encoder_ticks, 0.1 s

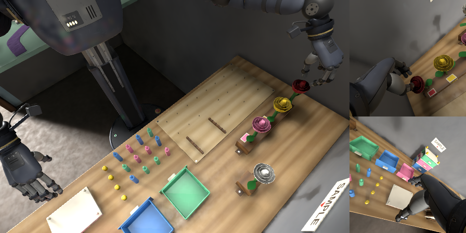R joints 43 82 -63 133 -142 59 -117, 430 -310 214, 0 0 -100, 100 0 0, 96, tips 15 -12 123, 21 106 124, 4 106 125, -13 107 122, -28 104 102. L joints 43 53 -20 62 60 -64 -12, 625 547 225, 0 0 -100, -100 0 0, 22, tips 15 -28 125, 24 -65 125, 6 -65 126, -10 -41 66, -22 -39 59. Torso joints 820. Base. Camera 772 -32 742, -48 21 -85, 54 84 -10
2537,2980,1326,3559,438,2717,721,96,15,-12,123,21,106,124,4,106,125,-13,107,122,-28,104,102,2540,2652,1818,2749,2734,1317,1906,22,15,-28,125,24,-65,125,6,-65,126,-10,-41,66,-22,-39,59,820,0,0,2048

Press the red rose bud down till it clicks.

2537,2980,1326,3559,438,2718,721,96,15,-12,123,21,106,124,4,106,125,-13,107,122,-28,104,102,2554,2634,1814,2718,2729,1333,1890,21,15,-28,125,24,-65,125,6,-65,126,-10,-41,66,-21,-39,58,820,0,0,2048
